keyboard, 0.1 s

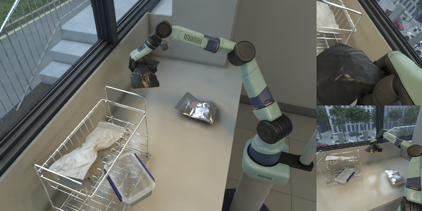R -104 735 1045, -10 99 -7, -94 -12 -32, 22, tips 17 19 125, 21 58 125, 4 56 126, -12 52 123, -29 54 110. Camera 1892, -1 67 74, 100 1 0

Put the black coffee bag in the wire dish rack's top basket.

> a4 r19 s14 e1 j1 x15
